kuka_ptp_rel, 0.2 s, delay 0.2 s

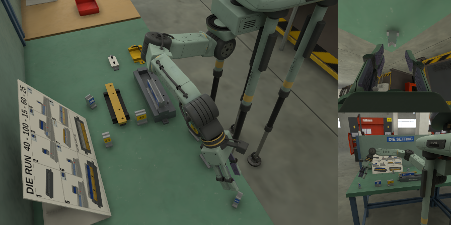R joints -11 110 -87 80 126 -69 142, 493 564 115, -29 43 -86, -79 -61 -5, 46. Torso joints 581. Base. Camera 806 840 824, -25 -61 -75, -92 38 0

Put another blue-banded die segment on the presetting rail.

PTP_REL {A1 -0.17, A2 -0.08, A3 -0.11, A4 -0.20, A5 0.01, A6 -0.10, A7 0.21}
